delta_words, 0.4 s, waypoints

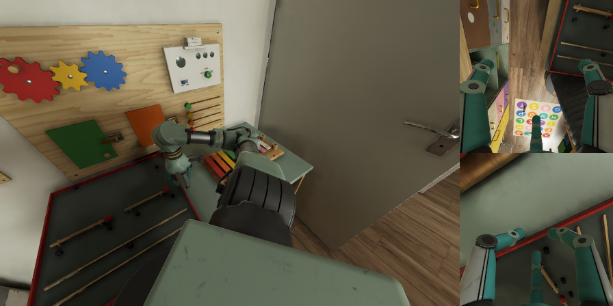R -192 527 408, 6 100 -4, -37 -2 -93, 44, tips 0 -30 147, 25 15 147, -26 15 146. L -564 300 -52, 0 100 0, 27 0 96, 142, tips 0 82 147, 71 -41 147, -71 -41 147. Base. Head -75 41. Camera 591, 0 66 75, 100 0 0

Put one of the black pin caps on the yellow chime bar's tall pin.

R left 17 up 1 near 1 tipaway 2 ccw 3 tipleft 3 open 1t500500500i500500500m500500500 L right 0 B500500500 E501500
